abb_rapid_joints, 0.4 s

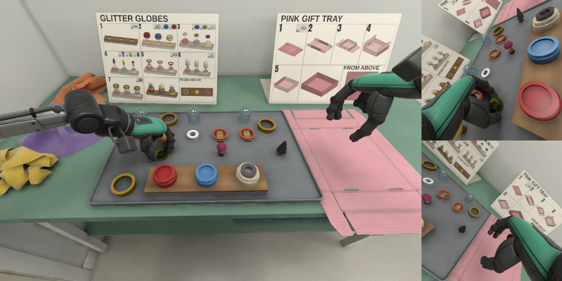R joints 134 90 -106 133 -101 71 -142, 453 -280 168, 0 0 -100, 99 13 0, 49, tips 15 15 125, 24 79 126, 6 79 126, -10 41 66, -21 39 59. L joints 103 65 -102 119 75 -43 15, 496 141 24, 0 0 -100, -71 70 0, 30, tips 15 -23 125, 24 -68 126, 6 -68 126, -10 -41 66, -21 -39 60. Torso joints 174. Base. Head 0 35. Camera 180 0 415, 68 0 -74, 0 -100 0
T_ROB_R: MoveAbsJ [133.9,89.5,-105.9,132.8,-100.9,71.4,-141.9], vmax, fine, tool0;
T_ROB_R: g_MoveTo 49.4;
T_ROB_R: Set_thumb [15.1,14.5,124.6];
T_ROB_R: Set_index [24.2,78.9,125.7];
T_ROB_R: Set_middle [6.0,79.0,125.6];
T_ROB_R: Set_ring [-9.9,40.8,66.2];
T_ROB_R: Set_little [-21.0,39.0,59.5];
T_ROB_L: MoveAbsJ [103.0,64.6,-102.1,119.3,74.9,-43.5,15.5], vmax, fine, tool0;
T_ROB_L: g_MoveTo 30.3;
T_ROB_L: Set_thumb [15.0,-22.8,125.3];
T_ROB_L: Set_index [24.3,-68.1,126.1];
T_ROB_L: Set_middle [6.5,-68.1,126.1];
T_ROB_L: Set_ring [-9.6,-40.5,66.3];
T_ROB_L: Set_little [-21.3,-39.5,60.0];
Set_torso [173.8];
Set_base [0.0,0.0,0.0];
Set_head [-0.1,35.1];

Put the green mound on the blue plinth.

T_ROB_R: g_MoveTo 49.8;
T_ROB_R: Set_thumb [15.2,14.7,124.6];
T_ROB_R: Set_index [24.2,79.0,125.7];
T_ROB_R: Set_little [-20.7,39.0,59.6];
T_ROB_L: MoveAbsJ [103.5,64.8,-101.7,119.6,75.6,-44.2,15.3], vmax, fine, tool0;
T_ROB_L: g_MoveTo 15.4;
T_ROB_L: Set_thumb [16.1,-33.2,121.7];
T_ROB_L: Set_index [23.5,-65.9,124.0];
T_ROB_L: Set_middle [6.5,-66.0,123.2];
T_ROB_L: Set_ring [-9.6,-40.5,63.2];
T_ROB_L: Set_little [-20.3,-39.5,56.9];
Set_base [0.0,-0.1,0.0];
Set_head [-0.2,35.2];
